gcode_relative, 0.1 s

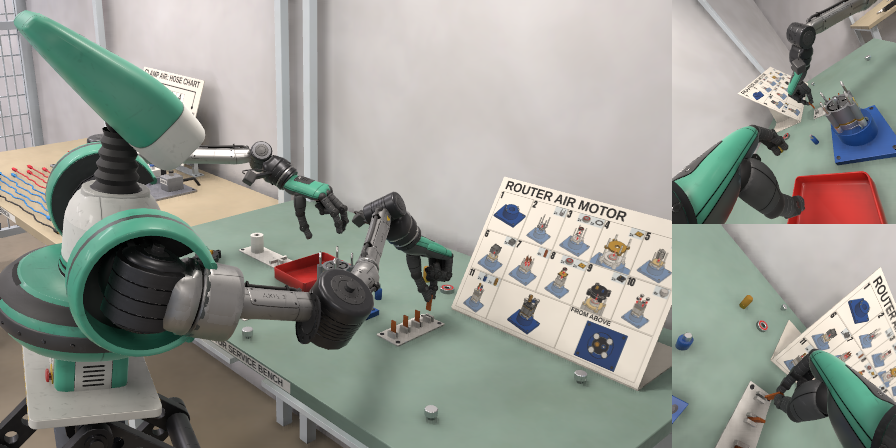R 646 47 65, 6 -21 -98, 96 26 0, 0, tips 15 40 124, 16 54 126, 6 44 67, -10 41 60, -22 40 54. L 530 327 123, 24 -24 -94, -64 69 -34, 68, tips 15 -5 125, 24 -88 126, 6 -88 126, -10 -40 66, -21 -39 59. Base. Camera -81 -1155 722, 37 86 -34, 92 -39 1

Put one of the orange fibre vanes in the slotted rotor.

T1 G91 G1 X-3.3 Y1.9 Z9.8
